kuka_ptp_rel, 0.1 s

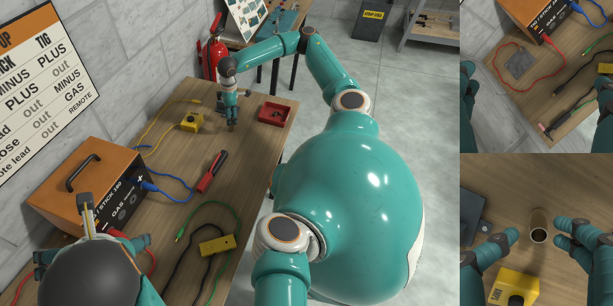R joints 106 72 -80 107 -82 84 108, 485 -217 73, -1 -1 -100, -65 76 0, 38, tips 0 -28 145, 12 27 146, -12 27 147. L joints 107 138 -39 108 -52 95 -115, 298 446 423, 60 -10 -80, -55 -77 -31, 126, tips 0 75 145, 12 -74 147, -12 -74 147. Torso joints 425. Base. Camera 31 453 840, 36 -52 -78, -84 -54 -3

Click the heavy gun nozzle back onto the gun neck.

R: PTP_REL {A1 -0.85, A2 -0.47, A3 -0.30, A4 -0.16, A5 -0.85, A6 -0.77, A7 0.15}
R: GRIP(38.1)
L: PTP_REL {A1 0.00, A2 -0.01, A3 -0.07, A4 -0.02, A5 -0.02, A6 -0.03, A7 -0.04}
